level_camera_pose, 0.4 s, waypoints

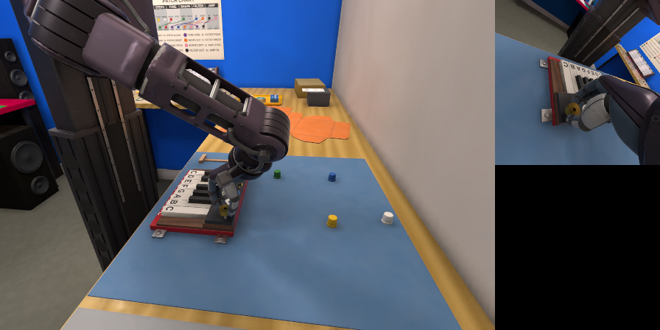R -49 312 425, 0 100 1, -67 -1 74, 18, tips 13 24 104, 19 55 105, 5 54 105, -8 36 47, -18 35 43. Base. Camera 374, -1 46 89, 100 2 0
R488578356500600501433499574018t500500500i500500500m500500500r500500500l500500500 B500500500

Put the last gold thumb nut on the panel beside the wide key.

R488579356500600501436499577003t501516495i499492497m500491496r500499501
